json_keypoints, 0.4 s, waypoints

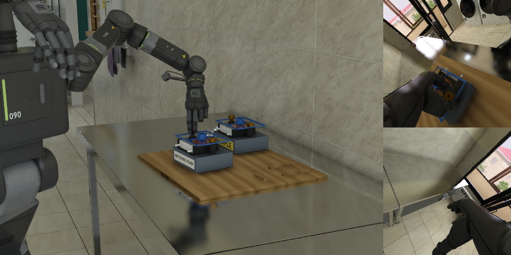R 461 -198 452, 0 0 -100, 100 0 0, 96, tips 15 -12 123, 21 106 124, 4 106 125, -13 107 122, -28 104 102. L 127 617 122, 0 0 -100, -67 74 0, 19, tips 15 -31 124, 24 -65 125, 6 -64 125, -10 -43 57, -22 -41 52. Camera 1436 -937 616, -63 74 -23, 77 64 -2
{"right": {"points": [461.5, -197.7, 571.8, 403.4, -197.6, 451.8, 519.4, -197.6, 451.7], "thumb": [14.9, -12.0, 123.1], "index": [21.1, 105.6, 124.2], "middle": [3.9, 106.3, 125.3], "ring": [-12.6, 106.7, 121.6], "little": [-28.2, 104.4, 102.2]}, "left": {"points": [127.8, 617.1, 242.1, 114.4, 631.5, 122.2, 140.5, 602.7, 122.1], "thumb": [14.9, -30.5, 124.1], "index": [23.6, -64.8, 125.4], "middle": [6.4, -64.0, 124.9], "ring": [-10.3, -42.7, 56.5], "little": [-21.6, -41.3, 51.5]}}

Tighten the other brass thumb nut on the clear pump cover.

{"right": {"points": [460.8, -197.8, 571.5, 403.3, -197.6, 451.2, 519.3, -197.5, 451.7]}, "left": {"points": [126.5, 616.6, 242.4, 104.6, 621.9, 122.4, 147.7, 610.3, 122.3], "thumb": [15.0, -27.2, 124.4], "index": [23.8, -68.0, 125.6], "middle": [6.5, -67.5, 125.2], "ring": [-10.2, -42.4, 56.9], "little": [-21.6, -41.8, 51.2]}}
